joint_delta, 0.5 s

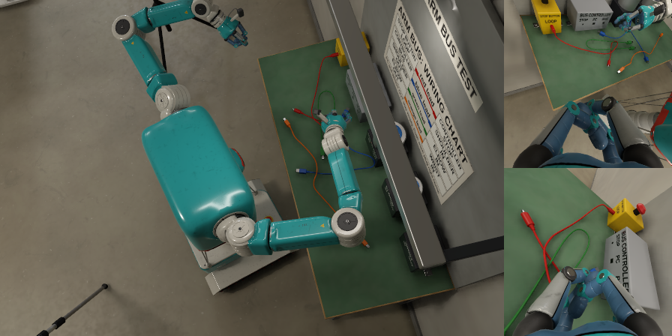R joints 94 50 -85 104 -108 26 -58, 540 6 83, 41 72 -57, 85 -52 -4, 19, tips 0 9 111, -17 0 75, 0 41 123, 13 0 96. L joints 134 122 -116 122 -49 59 -60, 387 364 185, 42 -60 -68, 2 -74 67, 22, tips 0 -6 112, -17 0 76, 0 -41 123, 12 0 97. Torso joints 329. Base. Camera 99 -621 1577, 6 36 -93, 88 -45 -12

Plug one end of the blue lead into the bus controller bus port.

R566357499470342873809485t500514480i500500505m500500500r502500501 L500500500500500500499485t500488486i500500504m500499500r502500500 B500500500
